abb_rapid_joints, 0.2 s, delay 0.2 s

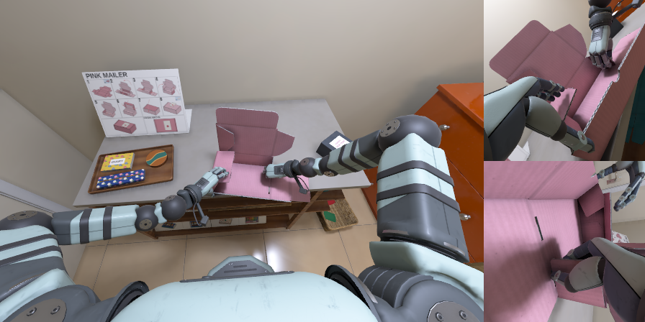R joints 101 29 14 96 -29 -1 -122, 498 -154 816, 44 5 -90, 2 100 6, 0, tips 14 32 104, 18 41 104, 3 41 103, -10 40 101. L joints 61 55 71 126 -21 33 -119, 429 59 893, 36 -32 -88, -68 55 -48, 81, tips 12 11 103, 18 -89 104, 4 -89 105, -11 -90 102. Torso joints 775. Base. Head -4 56. Camera 118 -4 1497, 56 -4 -83, -7 -100 0
T_ROB_R: MoveAbsJ [100.7,28.6,13.5,95.5,-28.9,-1.1,-121.8], vmax, fine, tool0;
T_ROB_R: g_MoveTo 0.0;
T_ROB_R: Set_thumb [13.5,31.6,103.5];
T_ROB_R: Set_index [17.8,41.3,104.2];
T_ROB_R: Set_middle [3.3,40.8,103.0];
T_ROB_R: Set_ring [-10.3,40.2,100.8];
T_ROB_L: MoveAbsJ [61.3,54.6,70.9,125.7,-21.4,33.4,-119.3], vmax, fine, tool0;
T_ROB_L: g_MoveTo 80.6;
T_ROB_L: Set_thumb [12.3,10.8,103.0];
T_ROB_L: Set_index [17.9,-89.3,104.1];
T_ROB_L: Set_middle [3.6,-89.5,105.4];
T_ROB_L: Set_ring [-10.6,-90.1,102.0];
Set_torso [775.1];
Set_base [0.0,0.0,0.0];
Set_head [-4.0,55.9];

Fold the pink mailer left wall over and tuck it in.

T_ROB_R: MoveAbsJ [98.3,27.9,14.0,92.9,-28.7,-1.7,-121.5], vmax, fine, tool0;
T_ROB_R: Set_thumb [15.9,57.3,90.9];
T_ROB_R: Set_index [16.1,27.4,96.6];
T_ROB_R: Set_middle [4.0,36.5,101.3];
T_ROB_R: Set_ring [-10.3,40.0,100.6];
T_ROB_L: MoveAbsJ [62.0,54.7,70.5,122.4,-21.2,27.6,-118.8], vmax, fine, tool0;
T_ROB_L: g_MoveTo 79.7;
T_ROB_L: Set_thumb [12.4,6.5,104.1];
T_ROB_L: Set_index [17.9,-85.1,105.2];
T_ROB_L: Set_middle [3.6,-85.2,105.4];
T_ROB_L: Set_ring [-10.5,-84.7,102.0];
Set_torso [774.1];
